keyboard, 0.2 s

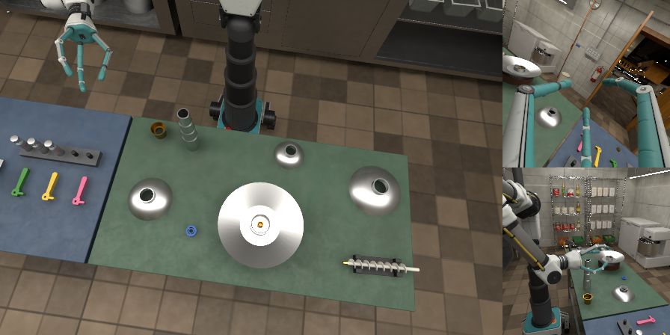R -423 721 524, 22 7 -97, -97 -1 -22, 71, tips 0 -40 200, 37 22 200, -37 22 200. Base. Camera 1105, 4 93 35, 100 -5 0

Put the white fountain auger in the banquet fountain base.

> x16 thumb 0 2 0 index -4 -2 0 middle 4 -2 0
